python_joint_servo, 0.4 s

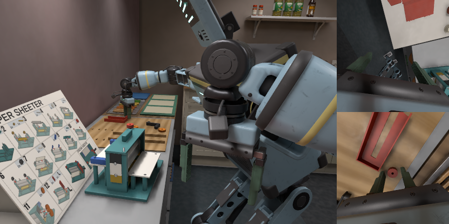R joints 123 85 -108 67 -84 77 -40, 400 -708 28, 0 0 -100, 36 -93 0, 42. L joints 148 89 -91 127 -72 112 -93, 329 418 240, 0 0 -100, 70 -71 -1, 110. Torso joints 378. Base. Camera 506 747 471, -24 -93 -27, -97 24 3
right.servo_j([2.144, 1.486, -1.887, 1.162, -1.460, 1.342, -0.701])
right.gripper.move(0.042)
left.servo_j([2.582, 1.554, -1.581, 2.223, -1.250, 1.956, -1.629])
left.gripper.move(0.110)
torso.move(0.378)
base.move(0.000, 0.000, 0.000)

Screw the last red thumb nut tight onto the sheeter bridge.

right.servo_j([2.141, 1.485, -1.888, 1.161, -1.459, 1.340, -0.702])
right.gripper.move(0.021)
